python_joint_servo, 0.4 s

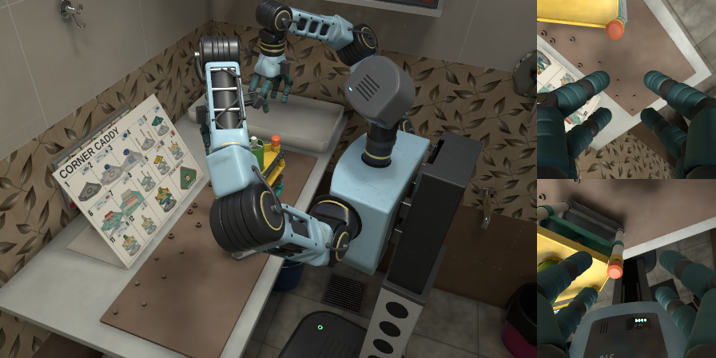R joints 139 21 -93 82 -46 109 -12, 374 -55 347, 0 0 -100, -18 -98 0, 54, tips 18 -36 131, 19 35 131, -19 35 131, -19 -35 131. L joints 168 50 -120 100 142 -115 16, 315 242 369, 1 0 -100, -84 54 -1, 27, tips 19 22 131, 19 -22 131, -19 -21 131, -19 21 131. Torso joints 612. Base. Camera -134 835 904, 38 -68 -63, -85 -52 4
right.servo_j([2.420, 0.365, -1.619, 1.428, -0.796, 1.909, -0.212])
right.gripper.move(0.054)
right.move_thumb(0.018, -0.036, 0.131)
right.move_index(0.019, 0.035, 0.131)
right.move_middle(-0.019, 0.035, 0.131)
right.move_ring(-0.019, -0.035, 0.131)
left.servo_j([2.935, 0.870, -2.087, 1.743, 2.474, -2.010, 0.286])
left.gripper.move(0.027)
left.move_thumb(0.019, 0.022, 0.131)
left.move_index(0.019, -0.022, 0.131)
left.move_middle(-0.019, -0.021, 0.131)
left.move_ring(-0.019, 0.021, 0.131)
torso.move(0.612)
base.move(0.000, 0.000, 0.000)

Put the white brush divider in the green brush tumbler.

finish()
